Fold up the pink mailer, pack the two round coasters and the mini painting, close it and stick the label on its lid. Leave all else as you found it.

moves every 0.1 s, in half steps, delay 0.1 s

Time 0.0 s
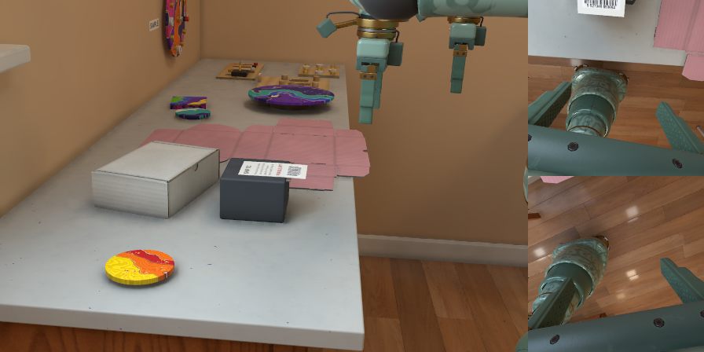C518 R598562591501600499525501597110e654472622 L545563530500600500526500597110e536505458

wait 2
L504500501501498499500
L507500504504496496500
L513500506506494490500e498500493
R501498499 L519500509509490484500e497498492
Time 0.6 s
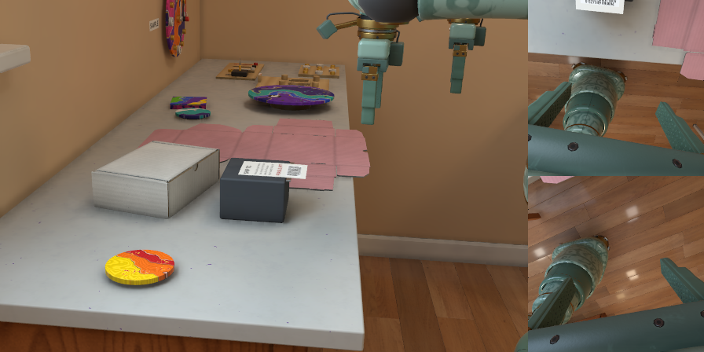C518 R598562591501600499525501597110e653472622 L547563531504600502523497597110e536506457

L523498513512486481500e496502489
L529496518514482478500e496506486
L534492522515478474500e498506487
L538490526517474469500e498508485
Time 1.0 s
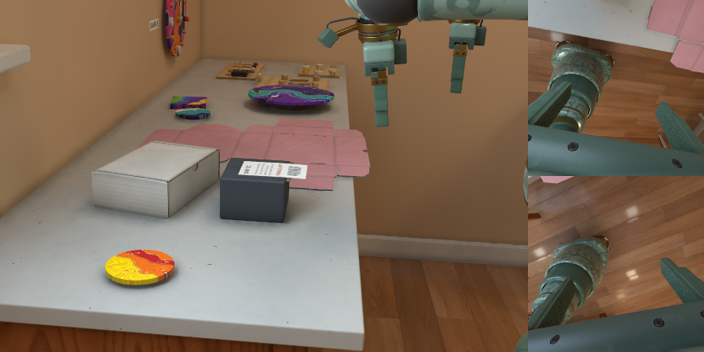C518 R598562591501600499525501597110e654472622 L553562534520597513509485598110e536507455

L540482530519470463500e496508480
L540472533520464456500e494508476
L539462537520458451500e494508476
L535452542519454445500e496510475
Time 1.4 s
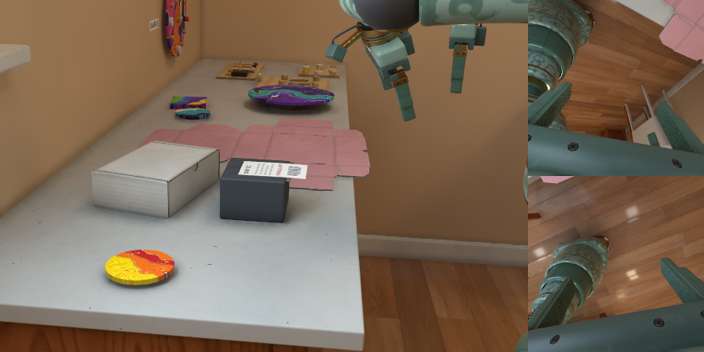C518 R598562591501600499525501597110e654472622 L561557542542584533476475594110e535508451

L527440545517450438500e497512473
L514430547516444434500e497514470
L499422547514438427500e497514468
L479414545512436420500e498516466
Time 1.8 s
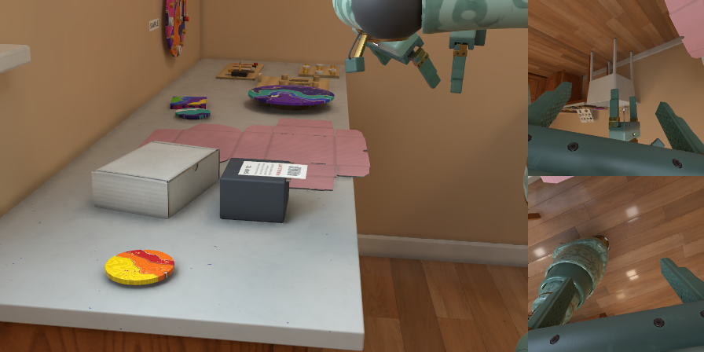C518 R598562591501600499525501597110e654472622 L565542552556555562431489572110e534510445

L456412541509434414500e498512469
L434416535507432407500e499514467
L408424526504428402500e499516465
L386438514502428398500e501518463
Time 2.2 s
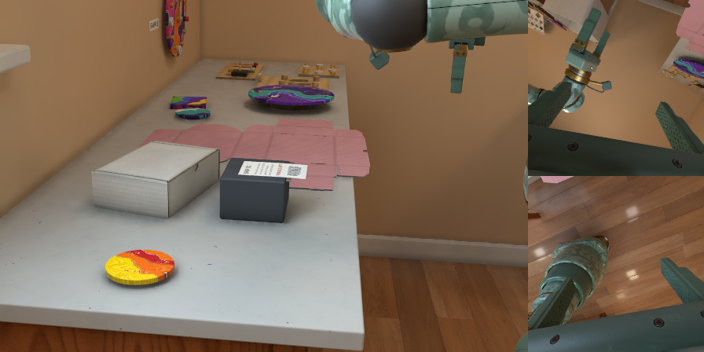C518 R598562591501600499525501597110e654472622 L551525560542518589415543531110e533512438

L370458500503428394500e502516464
L357480483502426392500
L352508465500426391500
L355532447500426391500
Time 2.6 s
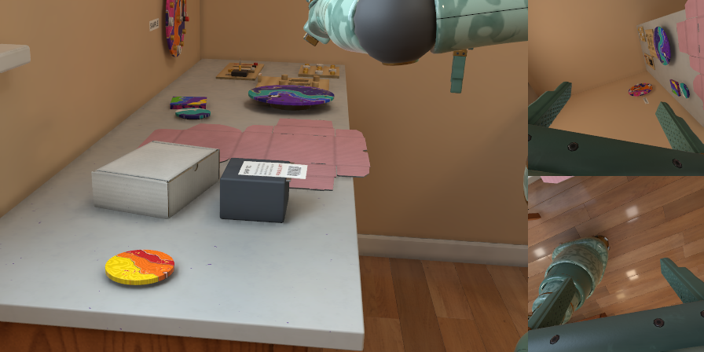C518 R598562591501600499525501597110e654472622 L521520557496503600467594496110e534515431

L364558430499428392500
L380580415499428395500
L403598404498426397500
L430610395495428400500
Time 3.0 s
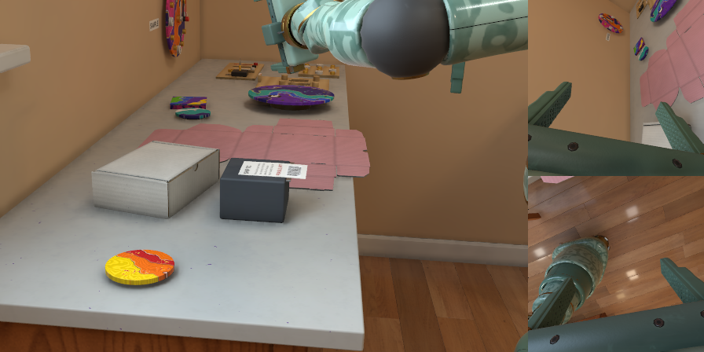C518 R598562591501600499525501597110e654472622 L495536541456526586547588498110e535517423

L455614388493430406500
L473606380492428413500
L485594375491426417500
L498578373491426423500e508504470
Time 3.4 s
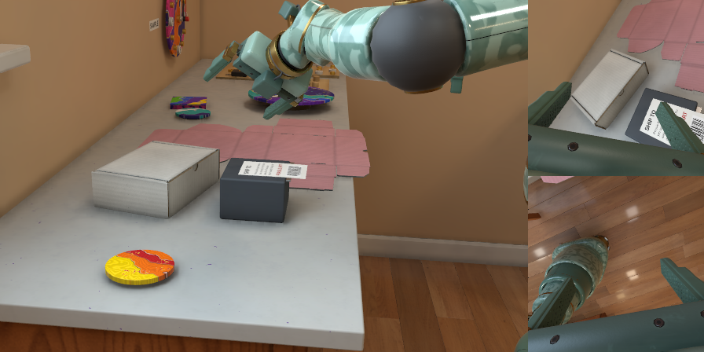C518 R598562591501600499525501597110e654472622 L487559516448564557585542531110e536518415

L514562376490428430500e510504471
L528552383488434436500e508500473
L537540394487440443500e507496477
L542530404486446450500e507496477
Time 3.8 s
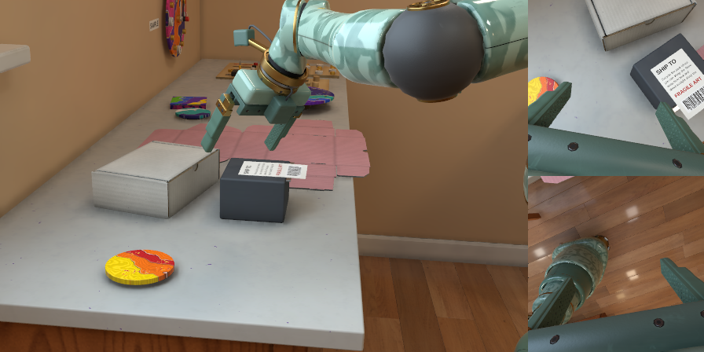C518 R598562591501600499525501597110e654472622 L492570491465589528572507569110e539519409

L544518414485452457500e507496480
L542508422486458461500e507496480
L534500431487462467500e507494480
L526494440488466474500e505494486
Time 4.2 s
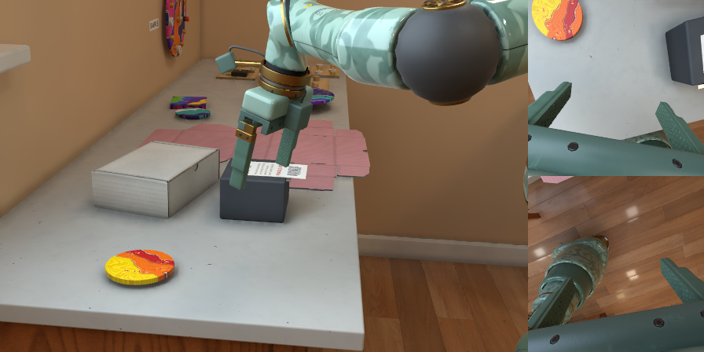C518 R598562591501600499525501597110e654472622 L500573474486599510547497588110e540518404

L521488449489472479500e505496488
L516486458490478484500e504496490
L512490468492482488500e502496491
L508492475494486492500e502496494
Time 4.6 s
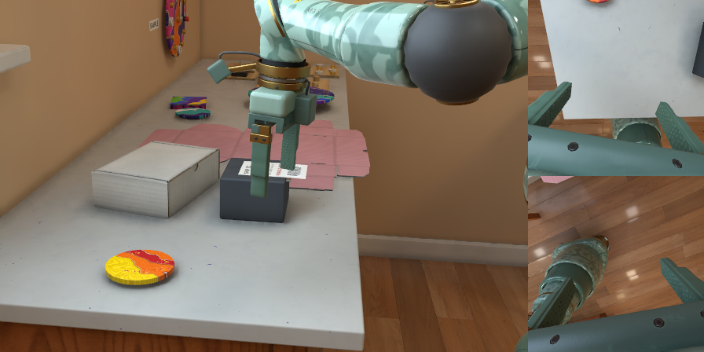C518 R598562591501600499525501597110e654472622 L504571465498600502530499595110e541517401

L506494484497492495500e502496494
L504496493e501500499
L501498499499498499500
hold
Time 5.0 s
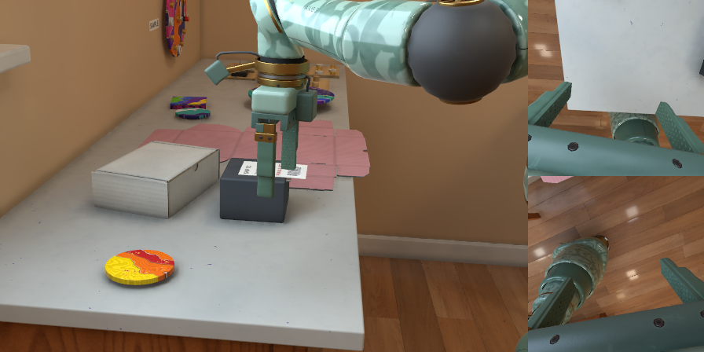C518 R598562591501600499525501597110e654472622 L504570463500600500526500597110e542517401

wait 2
L501500499
R498500496497504500500
R496500489493510502500
R490500481486518504500e506508502
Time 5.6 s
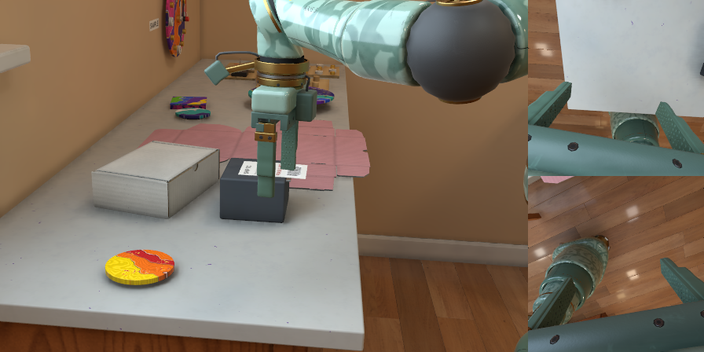C518 R598562590500600497529503596110e654473622 L504570463500600500526500597110e542517401

R485498471479526506500e509512502
R481496464473534506500e512518505
R475494456468542506500e512524508
R466488448461548505500e510530509
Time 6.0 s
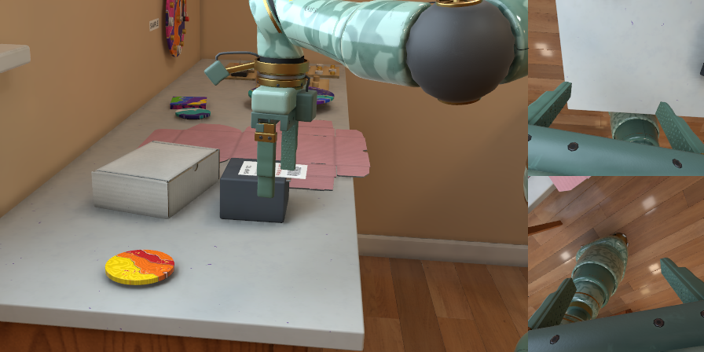C518 R594562583495598482547518586110e656476623 L504570463500600500526500597110e541517401

R457480443454556504500e513536509
R447470442446562503500e512540508
R437460442439568500500e512546511
R427448446430574494500e508548509
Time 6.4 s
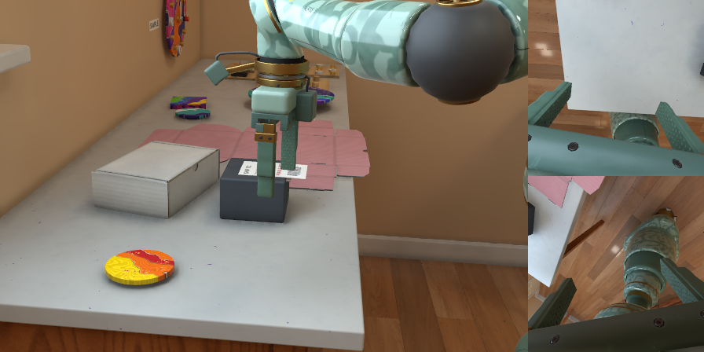C518 R584557572478586454576544548110e658485625 L504570463500600500526500597110e541517401

R419436453421576489500
R410426463414578485500
R404418476407578479500
R402414493399576472500
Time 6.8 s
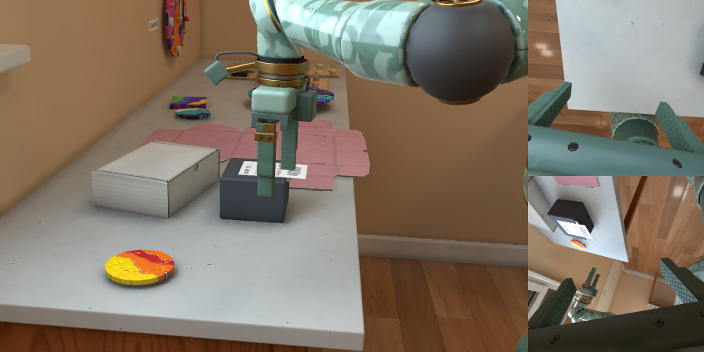C518 R564540562448550431585536462110e658496627 L504570463500600500526500597110e541517401

R400414510392572466500
R397420526386568460500e472564505
R397434537380564455500e462562501
R399450544376558450500
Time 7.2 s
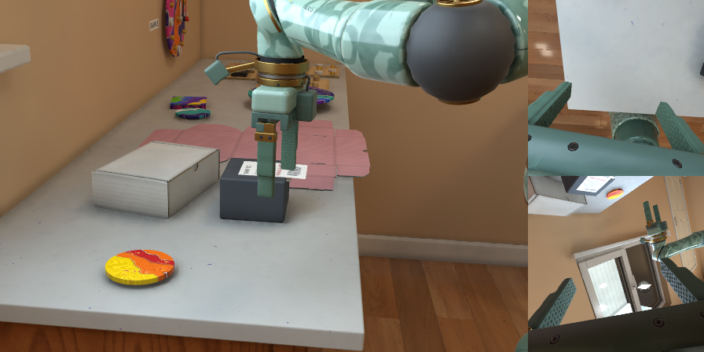C518 R545525566425516436559472424110e652509628 L504570463500600500526500597110e541517401

R405472547375554445500
R411492544375548443500
R416516535374544440500
R423536520378540435500
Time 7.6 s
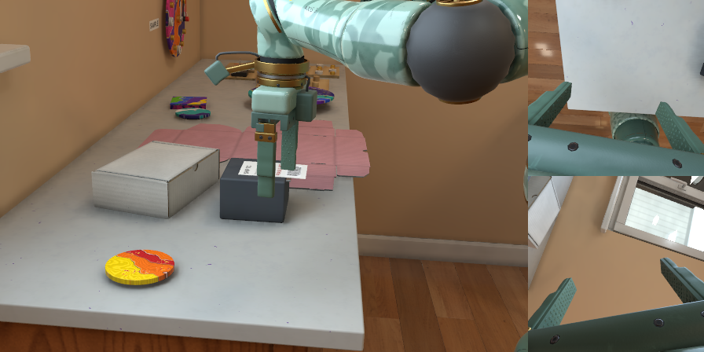C518 R525521576408503460508404474110e640519627 L504570463500600500526500597110e541517401

R435552501382536431500e430528486
R448562481389534429500e427518483
R460572467401534428500e424510481
R477582469413538426500e431504482
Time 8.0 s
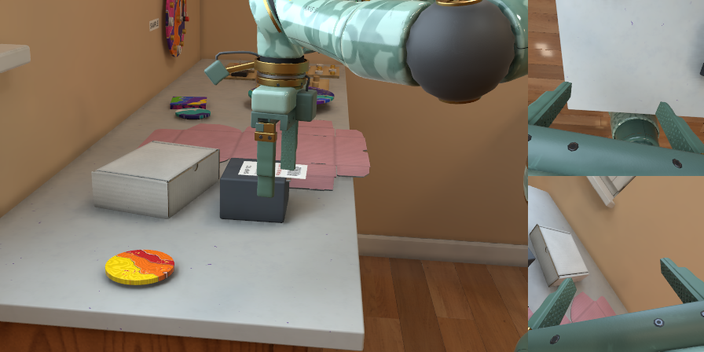C518 R511533575406524475465426558110e624523624 L504570463500600500526500597110e541517401

R495590485430544422500e441496482
R513592501448546422500e448492483
R529584504461546426500e455490484
R541574502472544429500e458488484
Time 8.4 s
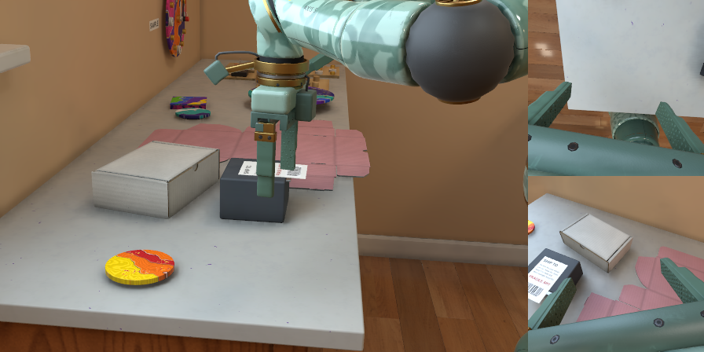C518 R511552572424563482466485593110e613523620 L504570463500600500526500597110e541517401

R547558499478542435500
R551546497485538439500
R553538504492534445500
R550530512498530451500
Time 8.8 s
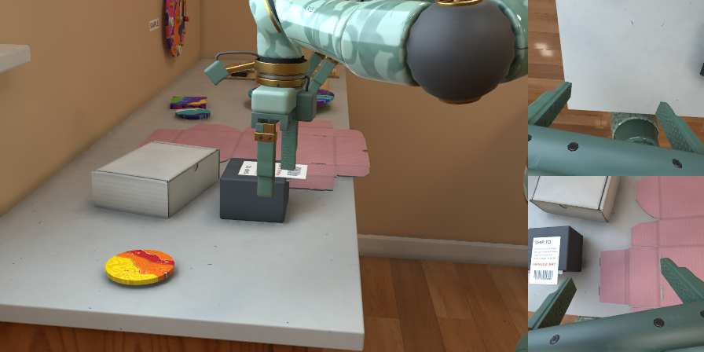C518 R521564572456589489494510599110e605519617 L504570463500600500526500597110e542517401

R547524520502526456500e474490487
R542518521505522461500e482498490
R537512519505520467500e484496491
R529506518505516473500e485492492
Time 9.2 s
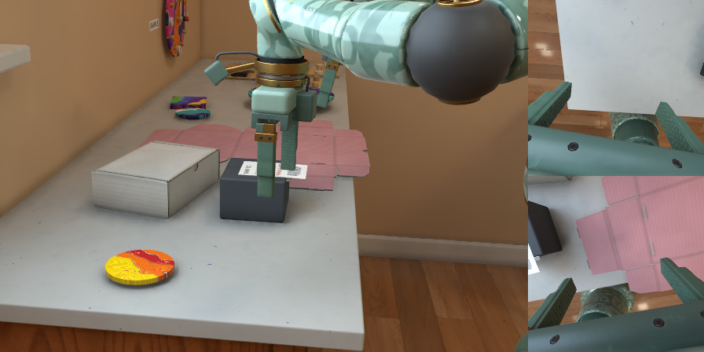C518 R530569576484599495516507598110e601518615 L504570463500600500526500597110e541517401

R523504513506512478500e485492492
R518502510503508484500e491496495
R515500508504506490500
R509500505502504494500
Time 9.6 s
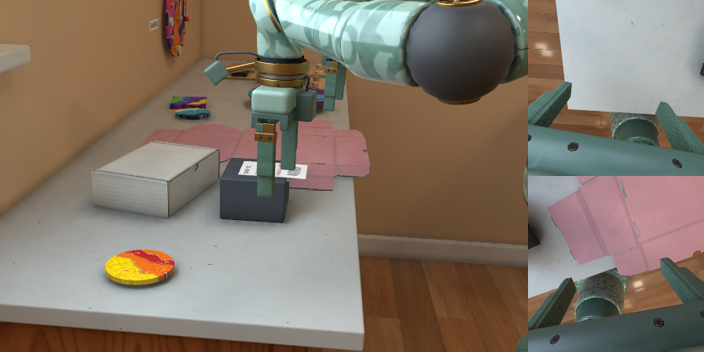C518 R535570579498600499525501597110e599516614 L504570463500600500526500597110e541517401

hold
hold
hold
B500497501
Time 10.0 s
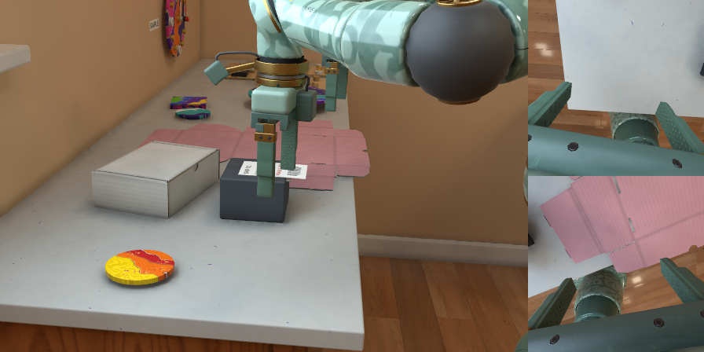C518 R535570579500600500526500597110e599516614 L504570463500600500526500597110e541517401

B500492502
B500485503
B500478504
B500472505
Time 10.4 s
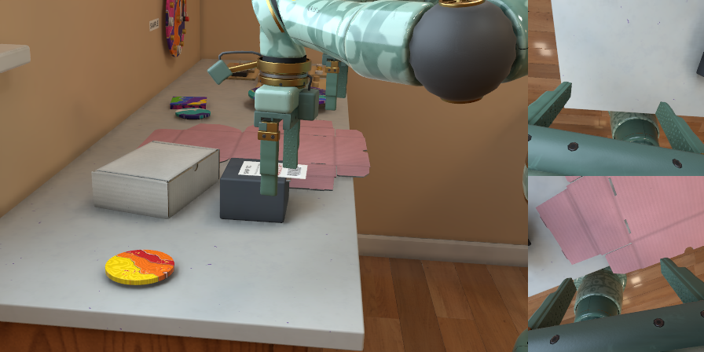C518 R536570585500600500525500597110e600516620 L506570469500600500525500597110e544517406

B500466506
B500461507
B500456508
B500452509
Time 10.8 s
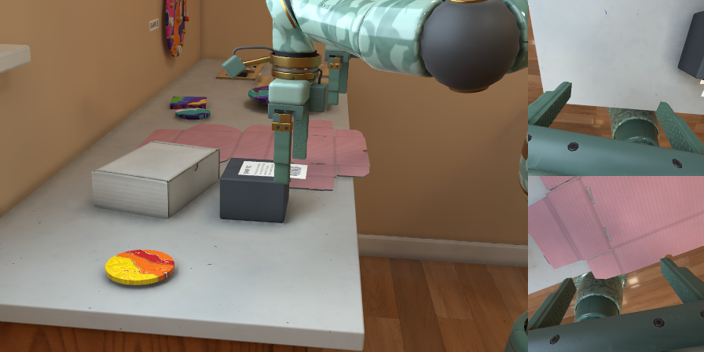C518 R538570597500600500523500597110e601516635 L510570480500600500523500597110e550517419

B501448510
B501444511
B500441511
B500440511
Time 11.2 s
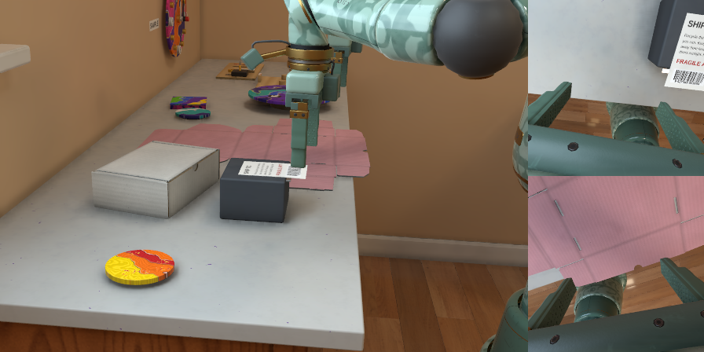C518 R541570617500600500520500598110e602516656 L517570500500600500520500598110e558517440

B501439511
B501438512
B500438512
B500440511
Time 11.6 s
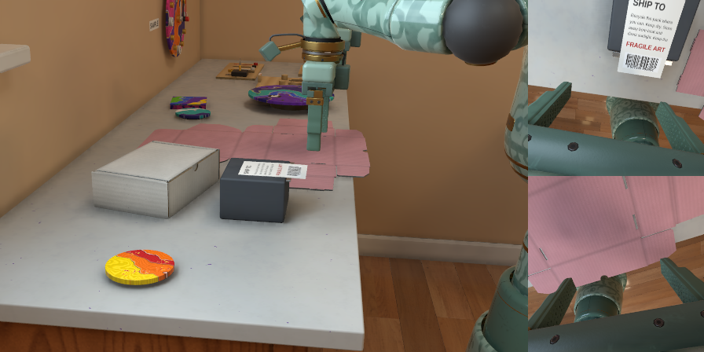C518 R543570642500600500516500599110e603516681 L524570524500600500516500599110e566517463

B500441511
B501443511
B501446510
B500450509
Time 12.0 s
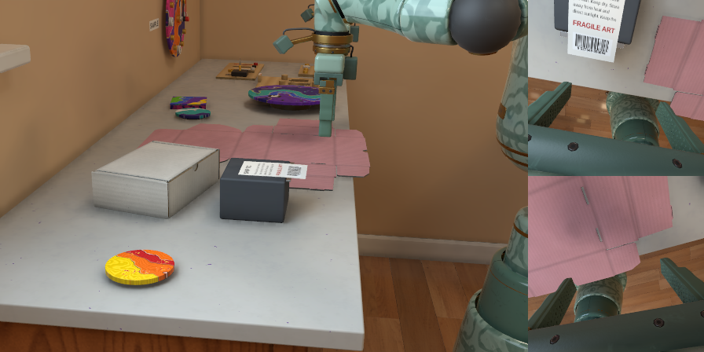C518 R544570661500600500514500599110e603516704 L528570542500600500513500599110e573517484

B500454508
B500459508
B500464507
B500470506
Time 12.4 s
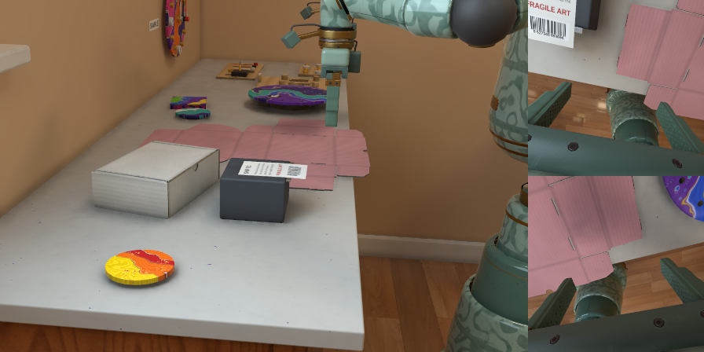C518 R545570676500600500511500599110e602516720 L531570556500600500511500599110e578517500

B500476505
B500482503
B500488502
hold
